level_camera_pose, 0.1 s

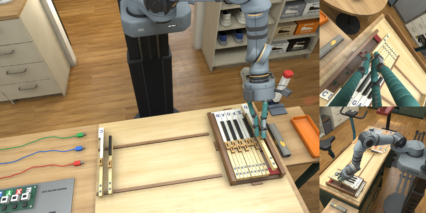R 331 771 484, 10 81 -58, 9 -58 -81, 15. Camera 893, -5 77 63, 100 7 0
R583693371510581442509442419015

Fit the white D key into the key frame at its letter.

R583694371510581442509441420012
